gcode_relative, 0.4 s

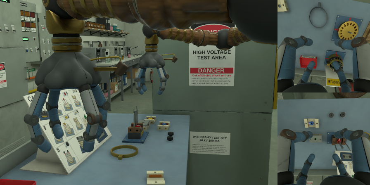R 685 -258 1052, 0 -1 -100, 52 85 -1, 100, tips 0 -59 179, 59 0 179, 0 60 179, -60 0 179. L 539 541 1079, 0 0 -100, -93 37 0, 99, tips 0 59 179, 60 0 179, 0 -59 179, -59 0 179. Camera 155 1022 1274, 42 -89 -17, -91 -42 -2

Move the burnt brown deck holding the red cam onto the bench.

T1 G91 G1 X29.2 Y86.7 Z-2.4 A0.0 B0.0 C0.0 S99.6
T2 G91 G1 X0.4 Y0.5 Z-0.4 A0.0 B0.0 C0.0 S99.5
